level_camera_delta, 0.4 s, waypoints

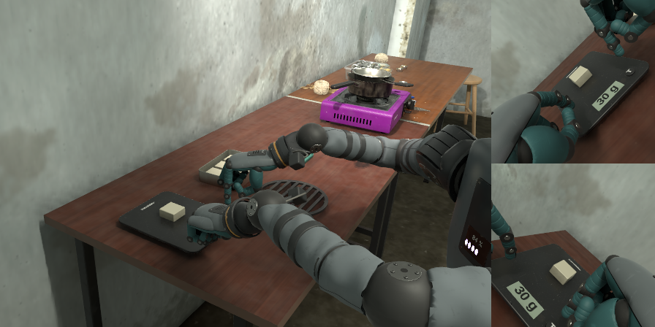R -14 493 869, -34 94 -4, -93 -33 16, 0, tips 21 44 80, 18 48 125, 6 44 74, -10 40 66, -22 39 60. L -44 517 720, -18 97 19, 65 26 -71, 0, tips 33 -78 95, 29 -110 121, 5 -40 64, -10 -38 59, -22 -38 55. Camera 563, 2 42 91, 100 -4 0

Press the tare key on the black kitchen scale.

R499511501t500500500i500500500m500500501r500500500l500500500 L497523502t500500500i500500500m500500500r500500500l501500500
